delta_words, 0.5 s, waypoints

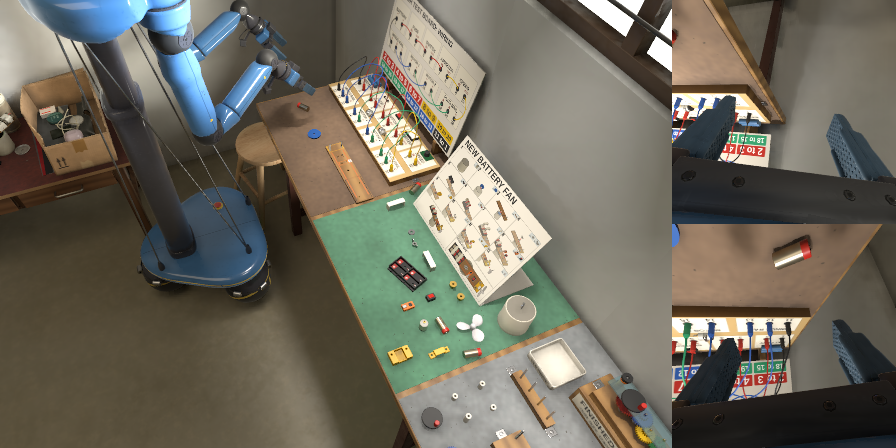R -121 1199 1567, 48 76 43, -67 1 74, 94. L -210 1199 1788, 64 77 2, -4 0 100, 94. Base. Camera 1339, 0 80 61, 100 0 0

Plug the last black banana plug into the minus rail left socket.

done
